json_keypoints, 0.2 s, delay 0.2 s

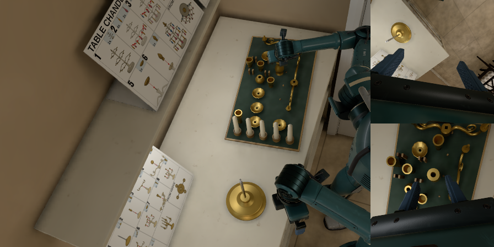R 177 -628 144, -6 -46 -89, -99 12 0, 52. L 398 122 520, 0 0 -100, 0 100 0, 110. Base. Camera 525 443 1626, 7 -52 -85, -95 22 -21
{"right": {"points": [183.7, -572.4, 250.6, 212.8, -632.0, 144.2, 141.0, -623.6, 144.4]}, "left": {"points": [398.3, 121.9, 639.7, 398.2, 186.8, 519.6, 398.4, 56.8, 519.7]}, "base": [0.0, 0.0, 0.000]}

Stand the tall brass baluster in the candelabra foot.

{"right": {"points": [182.2, -576.6, 239.5, 211.6, -636.0, 133.2, 139.8, -627.6, 133.2]}, "left": {"points": [398.3, 122.0, 639.6, 398.3, 186.9, 519.6, 398.4, 56.9, 519.7]}, "base": [-0.1, 0.0, 0.000]}
